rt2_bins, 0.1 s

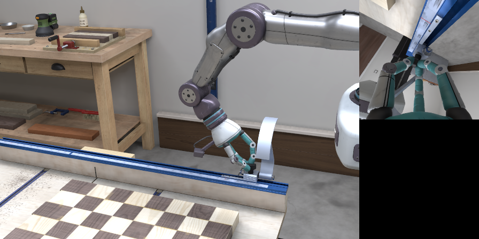R 354 -33 108, -63 7 -77, -8 -100 -3, 4, tips 0 -16 123, 3 2 121, -5 3 119. Camera 114 928 675, 37 -84 -41, -92 -38 -5

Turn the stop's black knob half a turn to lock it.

0 128 128 128 112 128 107 255 128 128 128 128 128 128 128 128 127
